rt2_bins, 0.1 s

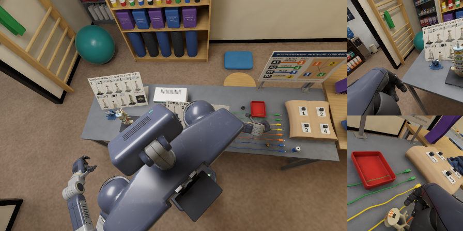R -107 -610 68, 8 -2 -100, -29 -96 0, 38, tips 15 10 125, 15 83 125, 6 44 74, -10 40 66, -21 39 59. L 423 331 344, 17 -26 -95, -98 0 -17, 30, tips 15 -16 124, 15 -78 125, 7 -43 74, -10 -40 66, -21 -39 59. Base. Camera -108 -11 1305, 37 -18 -91, -68 -72 -14

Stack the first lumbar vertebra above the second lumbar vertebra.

0 128 127 127 128 128 128 153 128 128 128 128 128 128 128 128 128 128 128 128 128 128 128 128 128 128 128 128 128 174 128 128 128 128 128 128 128 128 128 128 128 128 128 128 128 128 128 128
